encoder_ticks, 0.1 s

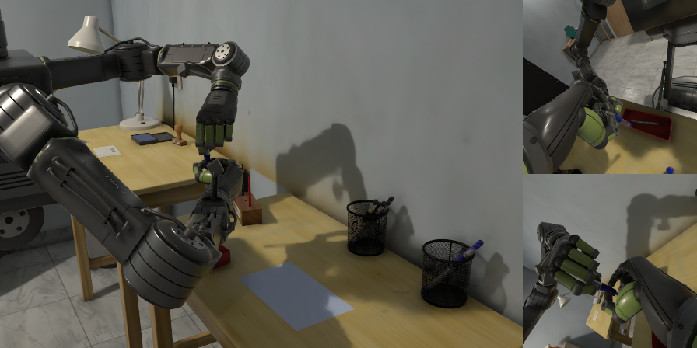R joints 39 58 -74 117 56 21 95, 402 -43 199, -11 97 20, 99 11 -2, 2, tips 18 33 108, 19 55 108, 6 45 63, -10 43 56, -22 42 51. L joints 92 15 -87 78 132 -79 -67, 400 -54 215, -11 -5 -99, 63 77 -11, 1, tips 20 -34 106, 20 -55 108, 7 -43 68, -10 -40 61, -21 -39 55. Torso joints 357. Base. Camera -32 -1092 564, 45 83 -33, 88 -48 -2
2487,2706,1210,3383,2685,2286,3132,2,18,33,108,19,55,108,6,45,63,-10,43,56,-22,42,51,3094,2214,1060,2941,3548,1149,1281,1,20,-34,106,20,-55,108,7,-43,68,-10,-40,61,-21,-39,55,357,0,0,2048

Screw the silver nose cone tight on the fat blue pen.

2697,2691,1003,3289,2482,2414,3422,0,19,43,102,20,46,102,6,45,63,-10,43,56,-21,42,51,3086,2111,1073,2794,3568,951,1055,0,19,-40,102,21,-47,103,7,-43,65,-10,-41,58,-21,-39,53,357,0,0,2048
